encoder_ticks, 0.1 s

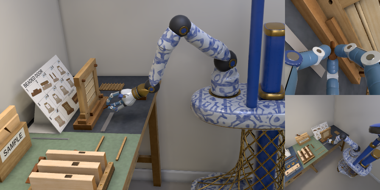R joints -40 43 -19 122 25 -43 65, 632 146 81, 90 -1 -44, 21 -87 45, 9, tips 0 -11 146, 10 6 146, -12 7 146. Torso joints 563. Base. Camera 121 1714 908, 19 -88 -43, -98 -17 -8
1594,2538,1829,3437,2331,1556,2793,9,0,-11,146,10,6,146,-12,7,146,563,0,0,2048

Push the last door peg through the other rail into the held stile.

1548,2701,1842,3330,2434,1359,2802,0,0,-1,141,-3,-2,139,2,-1,138,563,0,0,2048
